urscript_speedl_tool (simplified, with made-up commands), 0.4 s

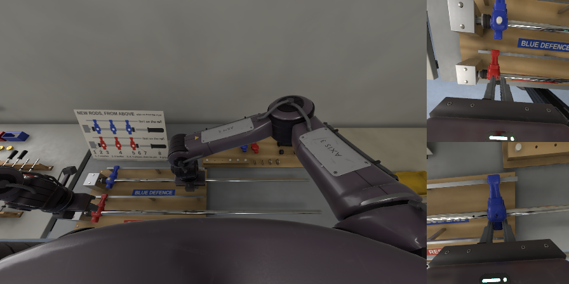R -85 632 195, 0 100 1, 100 0 1, 19. L -441 577 96, 0 100 0, 100 0 1, 10. Base. Head 0 56. Camera 712, 0 83 56, 100 0 0

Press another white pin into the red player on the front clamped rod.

right: speedl(in_tool([0.001, 0.000, 0.000, 0.00, 0.00, 0.00]), a=5)
right: rq_move(230)
left: speedl(in_tool([-0.013, -0.024, 0.002, 0.00, 0.00, 0.00]), a=5)
left: rq_move(255)
set_base([0.000, 0.000, 0.000])
set_head([0.00, 0.00])
